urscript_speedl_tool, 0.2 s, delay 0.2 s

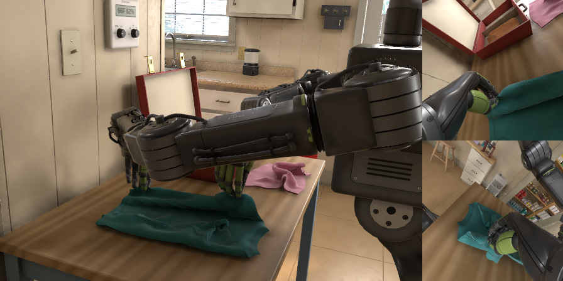R 83 385 912, -4 100 -9, -46 -10 -88, 0, tips 16 44 122, 22 56 125, 4 55 125, -12 52 121, -28 54 109. L -158 414 989, 0 100 1, -5 1 -100, 0, tips 16 -42 122, 21 -56 125, 4 -56 124, -13 -52 121, -27 -54 109. Base. Camera 461, 1 27 96, 100 -4 0

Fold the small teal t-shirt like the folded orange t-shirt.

speedl(in_tool([0.008, 0.059, 0.037, -0.19, 0.02, 0.00]), a=5) # right
rq_move(255) # right
set_thumb([0.000, 0.000, 0.000]) # right
set_index([0.000, 0.000, 0.000]) # right
set_middle([0.000, 0.000, 0.000]) # right
set_ring([0.000, 0.000, 0.000]) # right
set_little([0.000, 0.000, 0.000]) # right
speedl(in_tool([-0.012, 0.031, 0.011, 0.00, 0.00, 0.13]), a=5) # left
rq_move(255) # left
set_thumb([0.000, 0.000, 0.000]) # left
set_index([0.000, 0.000, 0.000]) # left
set_middle([0.000, 0.000, 0.000]) # left
set_ring([0.000, 0.000, 0.000]) # left
set_little([0.000, 0.000, 0.000]) # left
set_base([0.000, 0.000, 0.00])
